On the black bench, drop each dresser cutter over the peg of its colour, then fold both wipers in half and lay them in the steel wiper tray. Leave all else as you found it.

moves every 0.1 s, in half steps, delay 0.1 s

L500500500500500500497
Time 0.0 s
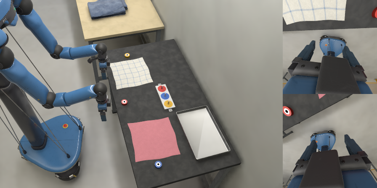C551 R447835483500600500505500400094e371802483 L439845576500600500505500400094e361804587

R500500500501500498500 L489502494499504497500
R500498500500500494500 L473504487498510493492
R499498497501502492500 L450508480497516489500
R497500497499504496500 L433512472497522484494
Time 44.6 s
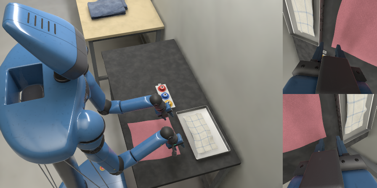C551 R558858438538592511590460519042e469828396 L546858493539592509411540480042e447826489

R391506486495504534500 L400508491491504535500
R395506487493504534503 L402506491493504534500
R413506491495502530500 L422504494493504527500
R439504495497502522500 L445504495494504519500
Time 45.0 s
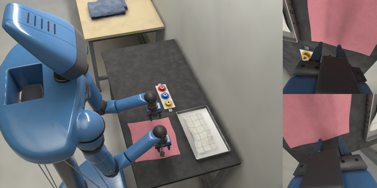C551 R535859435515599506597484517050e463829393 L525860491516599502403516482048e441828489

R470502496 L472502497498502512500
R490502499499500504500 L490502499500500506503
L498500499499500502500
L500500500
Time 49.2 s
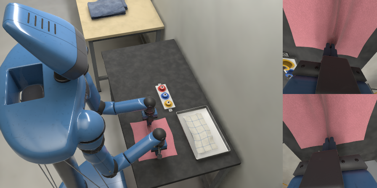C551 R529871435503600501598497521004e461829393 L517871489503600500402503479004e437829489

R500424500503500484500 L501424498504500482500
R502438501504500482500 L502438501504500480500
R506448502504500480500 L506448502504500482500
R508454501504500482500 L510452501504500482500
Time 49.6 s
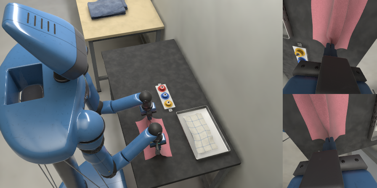C551 R529855435515599504597484521003e460829392 L517855489516599503404516479003e435829489

R514452502503500484500 L514452502504500482500
R518446504504500482500 L518448504504500482500
R526438504505500478500 L528438505505500478500
R534432505505500477500 L534430505505500477500
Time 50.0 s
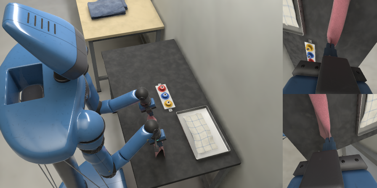C551 R532843435529596506593471520003e460829393 L520843489529596506407530479003e435829489

R530442505504500480500 L530442505506500483500
R522460505502500488500 L522460505504500489500
R512480502 L510480501
R504494499501500498500
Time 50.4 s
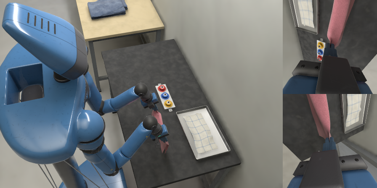C551 R538831436541591509589458519003e464829395 L527831490542591509412543481002e440828488

L500500500
hold
hold
hold
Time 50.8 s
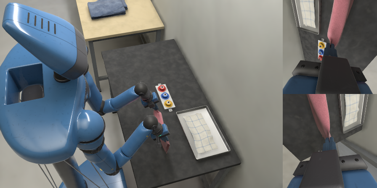C551 R539830436542590509588457519003e464829396 L527830490542590509412543481002e441828488

hold
hold
R525500506501500498500 L526500504501500496500
R555500512501500496500 L554500509502500494500
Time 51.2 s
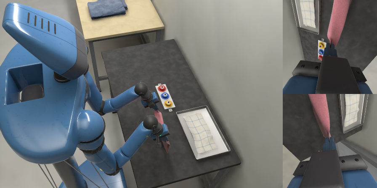C551 R539830436542590509588457519003e464829396 L527830490542590509412543481002e441828488

R580500513502498494500 L577500515502498494500
R596502516502498492500 L594500516501498492500
R601502518503498490500 L598500517501498492500
R601500518501498490500 L596500516503498490500
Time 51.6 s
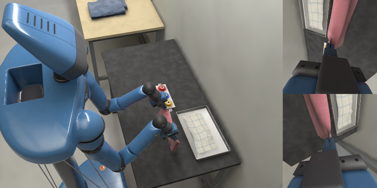C551 R555831439545589511586454520003e473826400 L543831493546588511414547480002e451825489

R599498517501498490500 L596498516503498490500
R599498517503498490500 L596498516501498490500
R601498518503498490500 L596500516501498490500
R601500518503498490500 L598500517503498490500
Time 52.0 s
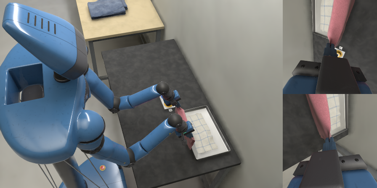C551 R577831443550586513583448520003e486821404 L565831497551585512417552480002e465819489

R601500518503498490500 L598498517503496490500
R601500518503496490500 L596498516503496490500
R599500517502496488500 L596500516501498490500
R597502519502498488500 L593504518502498488500
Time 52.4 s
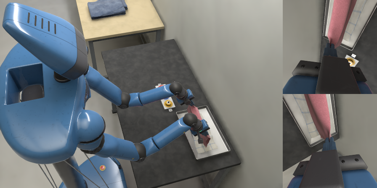C551 R600831447555582515579443521003e500812408 L586831500555582515421557479002e478810490

R587510518504500489500 L585512517504498489500
R575522516504500489500 L575522516504500489500
R562536516504500487500 L562534516502500486500
R548544513504500487500 L546544513502500486500
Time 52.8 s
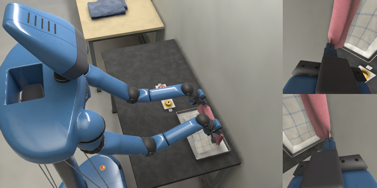C551 R620834451561577517575437520003e511802411 L606834504561577517426563479002e490798492

R515550505503500490500 L514550502503500490500
R482548496 L483548494
R461546491 L461546490
R453538489500498500500 L454540485500500500500
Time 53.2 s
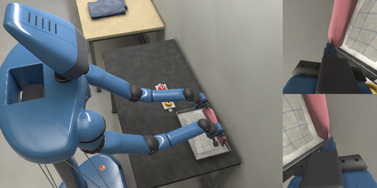C551 R625845452566573519571432519003e512801411 L610845505566573519430568480002e491797492

R452538487499498502500 L452540485499500502500
R454540487499500504500 L454540487499500504500
R456542488 L456540488
R456542488499500504500 L456542488499500504500
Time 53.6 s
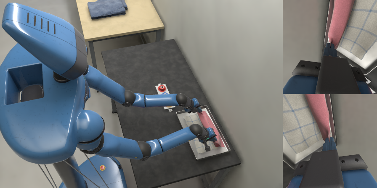C551 R614854449565574519571433520003e502810408 L600854502565574518429567480002e482807490

R456542488499500504500 L456542488
R456540488 L456540488499500502500
R458536488499500502500 L459536489499500502500
R465530491499500504500 L465530491499500504500
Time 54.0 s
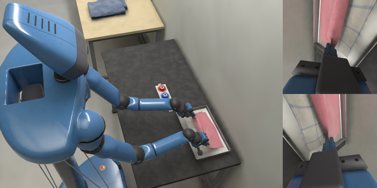C551 R604863447563575518573434520003e494817405 L590863500563575518427566480002e473814489

R481518494 L481518494
R494506498
R500502500
hold
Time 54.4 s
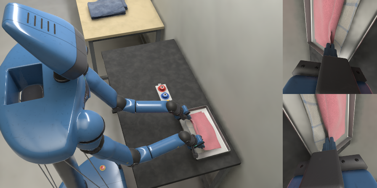C551 R600867445562577518574436520003e490819403 L585868498562576517426564479002e469817489

hold
R500498500500500500519 L498498499500500500520
hold
L500500500
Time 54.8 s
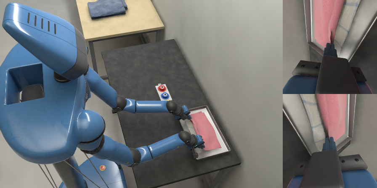C551 R600868446562577518574436521003e490819403 L585867498562577517426564479002e469817489

hold
hold
R498496499 L498496499
R487484496 L486482498
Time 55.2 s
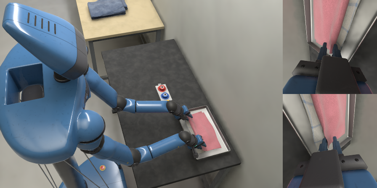C551 R600868446562577518574436521022e490819403 L585868498562577517426564479022e469816489

R473466491 L473466493
R459448489 L459450489502502501500
R446436485499502502520 L447436487501502503519
R438436478497502510500 L434436489499500510500
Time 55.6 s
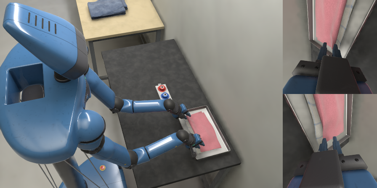C551 R595861444562577518574436520022e485822401 L580861497562577517426564480022e464820489

R433442474493500515539 L428442494499498516538
R431446472492500518500 L425446497500500519500
R433452472491500520540 L427452497500500521540
R446462478493500517536 L440462497499500516528
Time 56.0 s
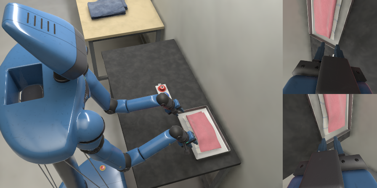C551 R580847438555583514580444522034e479825399 L564847495554582517420557480042e456823488

R461472485496500511500 L459472497500500513500
R480486491 L477486499499500508500
R494496498499500504500
hold
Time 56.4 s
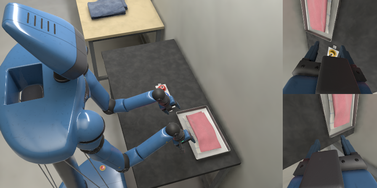C551 R571841435548587512584451524070e478825398 L555841495546587517415549480070e455824488

hold
hold
hold
L499498497
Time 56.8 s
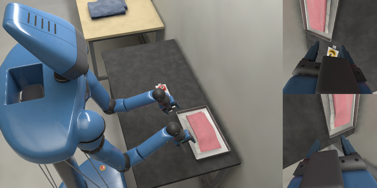C551 R571841435547588511584452524070e478825399 L555841495546587517415549480070e455824488

R499498497
hold
hold
hold
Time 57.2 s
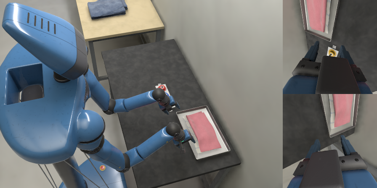C551 R571841435547588511584452524070e478825398 L555841495546587517415549480070e455824488

hold
hold
hold
R500500500
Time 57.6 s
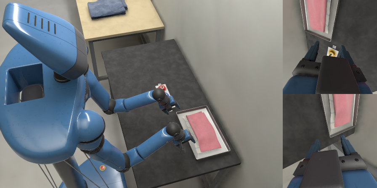C551 R571841435547588511584452524070e478825398 L555841495546587517415549480070e455824488

hold
hold
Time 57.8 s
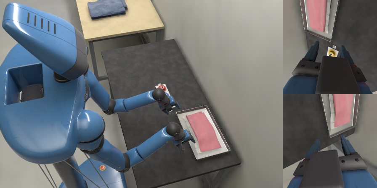C551 R571841435547588511584452524070e478825398 L555841495546587517415549480070e455824488

hold
L500498500
done
